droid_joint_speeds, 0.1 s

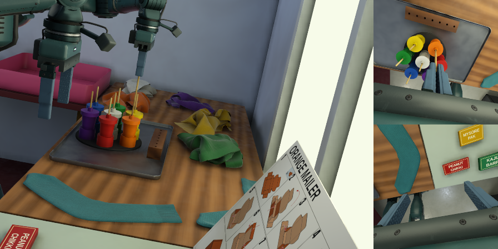R joints 96 79 -80 112 -82 104 -145, 378 -381 1033, 0 0 -100, 0 -100 0, 110. L joints 94 39 -82 97 95 -100 59, 470 169 1017, -1 -1 -100, 1 -100 1, 4. Torso joints 376. Base. Camera 610 -1282 1292, 2 96 -27, 98 3 18

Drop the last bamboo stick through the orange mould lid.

[0.00, -0.01, 0.00, -0.01, 0.00, 0.00, 0.00, 0.00, -0.29, 0.04, -0.11, 0.10, -0.25, 0.26, 0.01, 1.00, 0.000, 0.000, 0.000, 0.00]
